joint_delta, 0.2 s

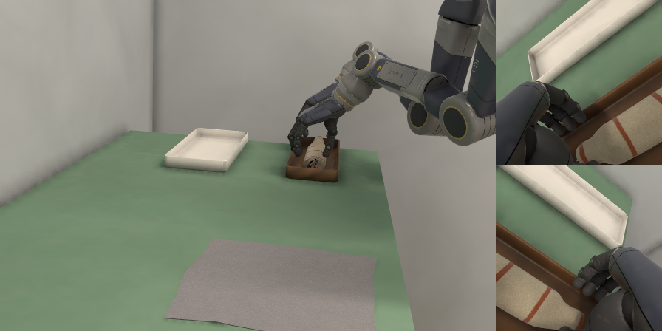R joints 36 12 23 94 31 -88 -56, 380 -446 838, 3 8 -100, 100 3 3, 47, tips 15 16 124, 21 78 125, 4 77 126, -13 78 121, -28 78 109. L joints -80 38 27 60 -46 -69 59, 385 -250 836, 2 -8 -100, -100 7 -3, 46, tips 15 -16 125, 21 -78 125, 4 -76 126, -13 -78 122, -28 -78 110. Torso joints 621. Base. Camera 363 1134 1176, 12 -96 -27, -99 -14 5

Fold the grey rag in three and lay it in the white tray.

R492509494551495455540501t500500500i500500500m500501500r500501500l500502500 L495497501569516452453501t500500500i500500500m500499500r500500500l501498500 B500500500
